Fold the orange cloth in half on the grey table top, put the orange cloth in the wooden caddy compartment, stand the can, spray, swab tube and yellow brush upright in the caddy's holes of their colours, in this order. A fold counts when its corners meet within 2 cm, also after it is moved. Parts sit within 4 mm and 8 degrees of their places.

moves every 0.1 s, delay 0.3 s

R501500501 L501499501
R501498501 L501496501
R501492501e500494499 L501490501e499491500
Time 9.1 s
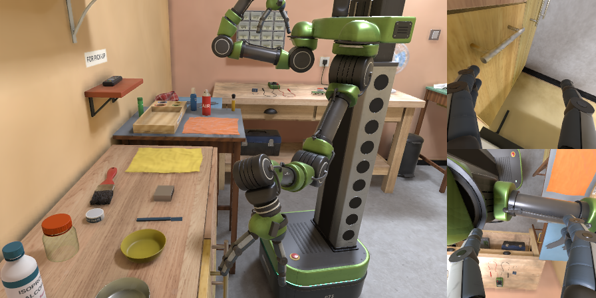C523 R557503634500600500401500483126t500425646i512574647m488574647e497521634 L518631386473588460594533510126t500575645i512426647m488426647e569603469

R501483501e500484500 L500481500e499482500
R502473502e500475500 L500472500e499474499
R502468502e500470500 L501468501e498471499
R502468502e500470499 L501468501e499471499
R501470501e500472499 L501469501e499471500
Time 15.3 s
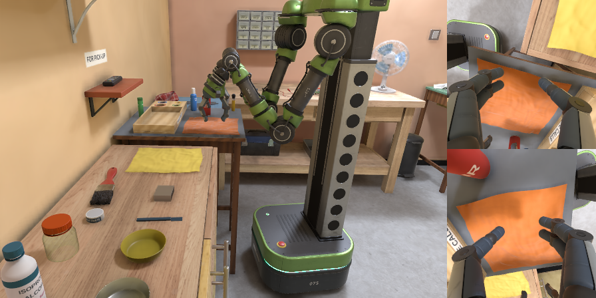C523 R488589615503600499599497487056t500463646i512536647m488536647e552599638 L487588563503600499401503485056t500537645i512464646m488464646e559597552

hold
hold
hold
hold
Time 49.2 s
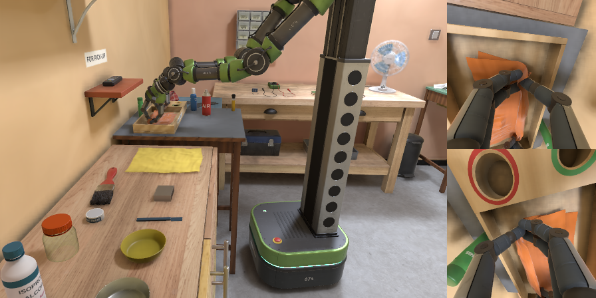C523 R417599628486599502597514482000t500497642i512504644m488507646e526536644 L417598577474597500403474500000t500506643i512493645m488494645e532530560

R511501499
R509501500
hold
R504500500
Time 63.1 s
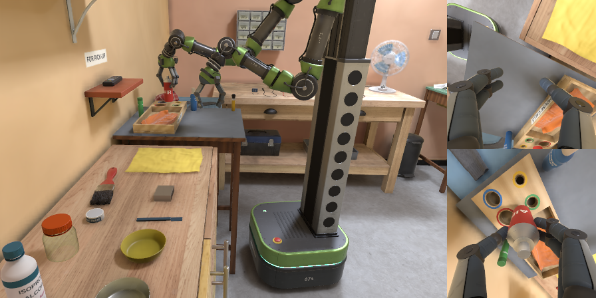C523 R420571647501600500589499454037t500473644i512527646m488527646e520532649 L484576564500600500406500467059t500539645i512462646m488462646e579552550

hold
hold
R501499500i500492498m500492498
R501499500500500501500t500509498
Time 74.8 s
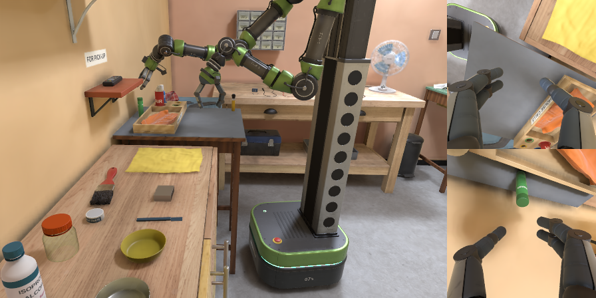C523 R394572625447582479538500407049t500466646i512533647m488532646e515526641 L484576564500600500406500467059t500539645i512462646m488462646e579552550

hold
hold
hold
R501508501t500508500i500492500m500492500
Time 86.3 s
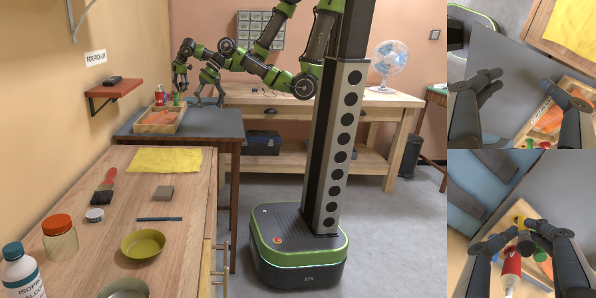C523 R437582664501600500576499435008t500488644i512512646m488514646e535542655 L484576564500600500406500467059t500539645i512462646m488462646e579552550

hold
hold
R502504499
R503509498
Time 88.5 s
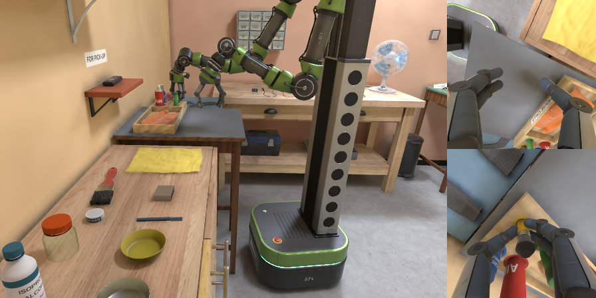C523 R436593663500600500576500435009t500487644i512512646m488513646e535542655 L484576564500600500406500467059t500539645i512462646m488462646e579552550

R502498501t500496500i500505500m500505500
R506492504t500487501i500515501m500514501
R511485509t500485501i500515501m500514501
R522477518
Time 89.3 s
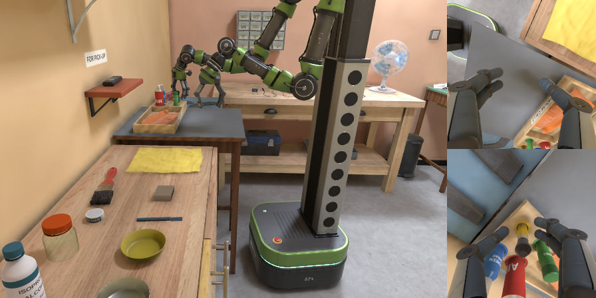C523 R441587668500600500576500435043t500469645i512530647m488530647e540545657 L484576564500600500406500467059t500539645i512462646m488462646e579552550

R533465468
R523474466
R515482471 L500500499
R508490482
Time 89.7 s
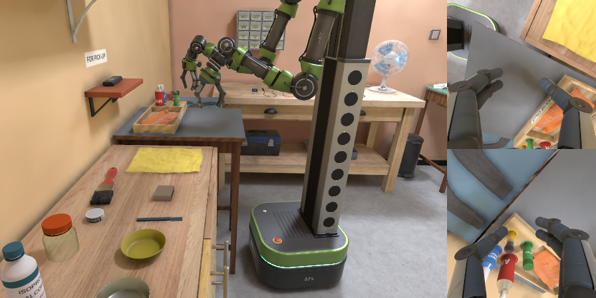C523 R454575666499600500576500435045t500468645i512530647m488531647e549548656 L484576564500600500406500467059t500539645i512462646m488462646e579552550

hold
hold
hold
hold
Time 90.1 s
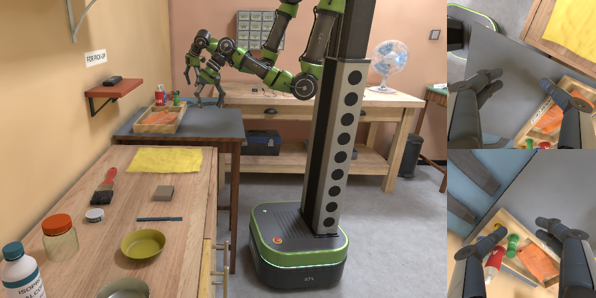C523 R458570658500600500576500435045t500468645i512530647m488531647e550549654 L484576564500600500406500467059t500539645i512462646m488462646e579552550

hold
hold
hold
hold
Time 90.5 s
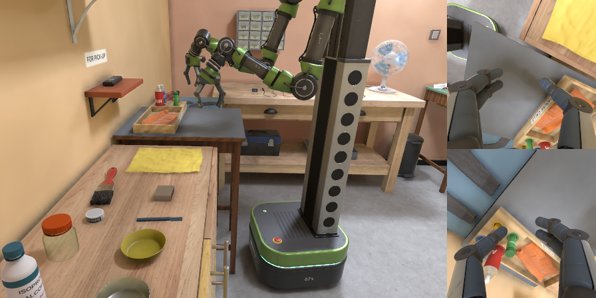C523 R458570658500600500576500435045t500468645i512530647m488531647e550549654 L484576564500600500406500467059t500539645i512462646m488462646e579552550

hold
hold
hold
hold
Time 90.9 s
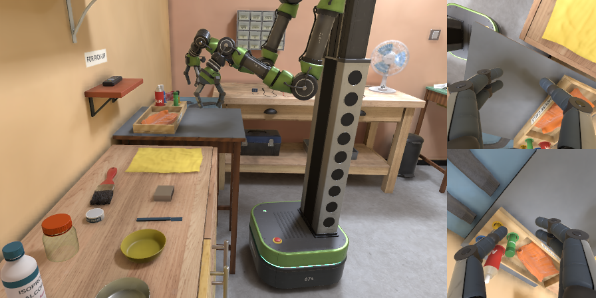C523 R458570658500600500576500435045t500468645i512530647m488531647e550549654 L484576564500600500406500467059t500539645i512462646m488462646e579552550

done
